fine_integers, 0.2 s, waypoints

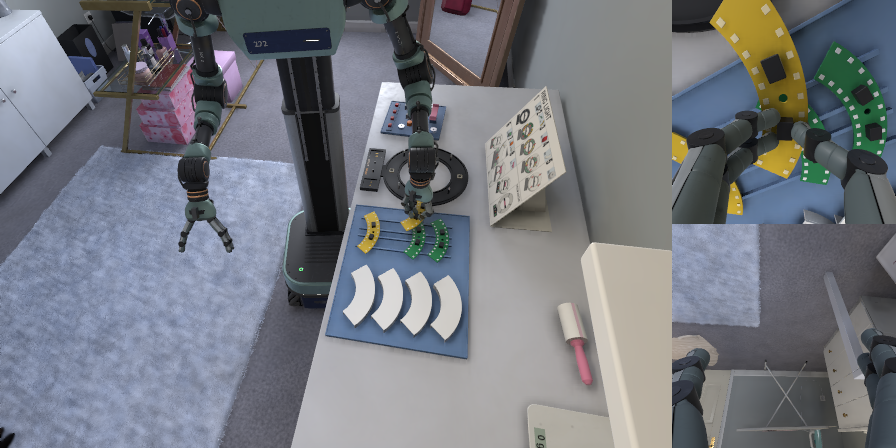R 470 -290 137, 55 0 -83, 0 100 0, 126, tips 0 -75 146, 12 74 147, -12 74 147. L 314 356 75, 0 1 -100, 64 77 1, 9, tips 0 14 145, 12 -11 146, -12 -12 146. Base. Camera 1205 204 1121, -63 -8 -77, -3 100 -8
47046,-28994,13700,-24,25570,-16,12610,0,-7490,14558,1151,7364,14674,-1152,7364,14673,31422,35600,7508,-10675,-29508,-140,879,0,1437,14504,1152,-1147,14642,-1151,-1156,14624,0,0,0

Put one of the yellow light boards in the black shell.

47046,-29041,13690,36,25594,61,12610,0,-7487,14559,1152,7360,14675,-1151,7360,14675,24645,44133,7436,-15653,-27209,-132,0,0,453,14128,1151,-374,14359,-1152,-389,14348,4,5,-13
